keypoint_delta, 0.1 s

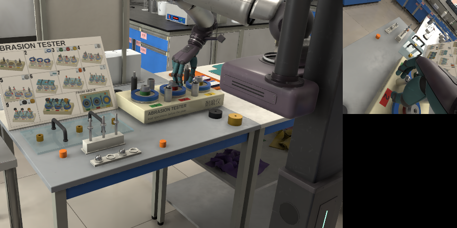R 77 438 1381, 1 100 1, -74 1 -68, 40, tips 14 19 124, 24 74 125, 6 74 125, -10 39 65, -21 39 58. Base. Camera 584, 2 39 92, 100 -6 0

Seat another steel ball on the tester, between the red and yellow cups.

R470511448492500510507499485t500500500i500501500m500500500r500501502l500500501 B500500500
